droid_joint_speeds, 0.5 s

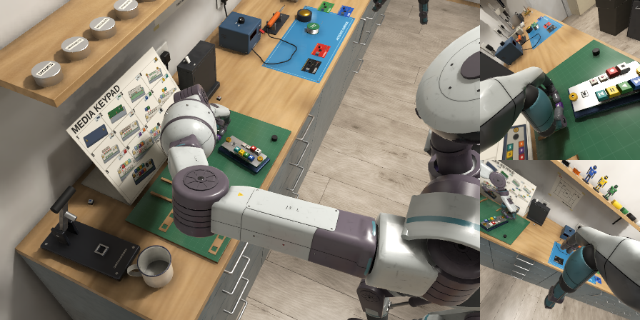R joints 102 132 -48 130 111 -70 12, 327 -560 405, 0 0 -100, 100 -9 0, 119, tips 21 -14 152, 30 130 154, 6 130 155. L joints 116 12 -105 74 115 -49 -42, 755 -174 25, 0 9 -100, 5 99 9, 2, tips 24 -41 133, 27 -74 136, 8 -54 83. Torso joints 445. Camera 262 696 1097, 27 -58 -77, -90 -43 1

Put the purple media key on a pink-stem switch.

[0.00, 0.00, 0.01, 0.00, 0.00, 0.00, 0.00, 0.00, 0.000, 0.000, 0.000, 0.000, 0.000, 0.000, 0.000, 0.000, 0.000, -0.18, -0.43, 0.30, -0.72, 0.17, -0.74, -1.16, 1.00, 0.000, 0.000, 0.000, 0.000, 0.000, 0.000, 0.000, -0.002, -0.003, -0.001]
